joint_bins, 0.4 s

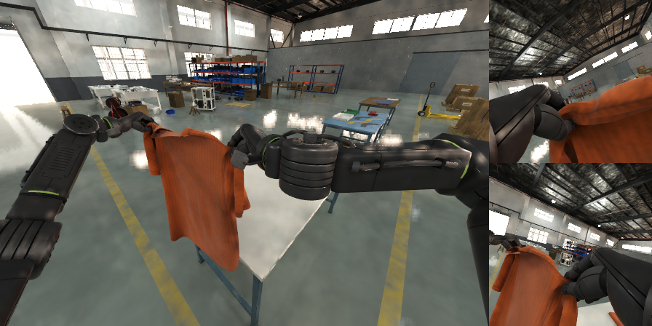R joints 115 42 -88 132 37 -68 112, 491 -8 1468, 53 53 -66, 80 -7 59, 0, tips 13 37 105, 19 46 107, 4 45 106, -10 38 102, -23 40 92. L joints 79 33 -31 47 94 -51 -26, 756 271 1437, 48 -56 -67, -72 19 -67, 0, tips 11 -42 101, 17 -48 105, 2 -49 106, -10 -41 103, -23 -43 92. Torso joints 940. Base. Head -5 30. Camera 146 -7 1635, 86 -7 -50, -9 -100 0

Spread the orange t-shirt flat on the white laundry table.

104 124 118 137 96 122 141 0 128 128 128 128 128 128 128 128 128 128 128 128 128 128 128 114 123 132 121 129 133 112 0 128 128 128 128 128 128 128 128 128 128 128 128 128 128 128 128 128 128 128 128 128
